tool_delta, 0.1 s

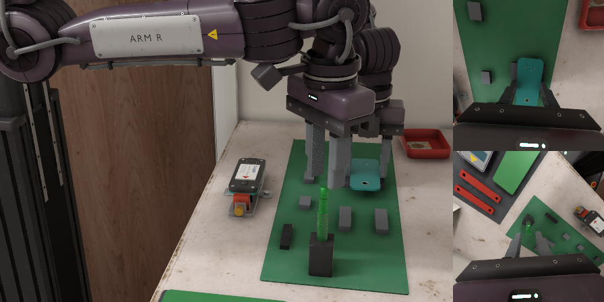R 113 346 664, 0 100 0, -51 0 86, 30. L 222 465 902, 1 100 0, 98 -1 -20, 48. Base. Camera 496, -2 42 91, 100 4 0

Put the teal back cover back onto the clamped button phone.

R500500500 L495483469501500500490 B500500500
